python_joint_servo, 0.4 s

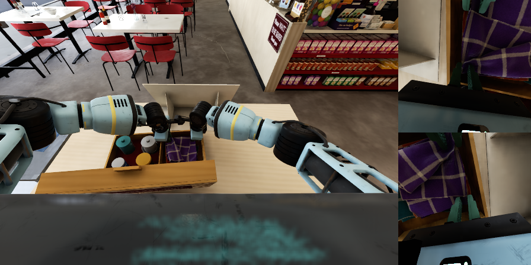R joints 75 6 -85 66 62 -66 -32, 530 31 50, 19 20 -96, 98 4 20, 15. L joints 91 28 -111 85 -107 55 152, 526 147 50, 22 -7 -97, -97 5 -22, 16. Torso joints 506. Base. Head 0 52. Camera 104 0 625, 62 0 -78, 0 -100 0
right.servo_j([1.306, 0.109, -1.485, 1.148, 1.078, -1.154, -0.562])
right.gripper.move(0.015)
left.servo_j([1.591, 0.487, -1.938, 1.476, -1.873, 0.957, 2.651])
left.gripper.move(0.016)
torso.move(0.506)
base.move(0.000, 0.000, 0.000)
head.move(-0.002, 0.899)

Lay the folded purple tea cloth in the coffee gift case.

right.servo_j([1.310, 0.111, -1.482, 1.156, 1.079, -1.161, -0.559])
left.servo_j([1.597, 0.489, -1.934, 1.480, -1.864, 0.965, 2.647])
head.move(-0.004, 0.899)
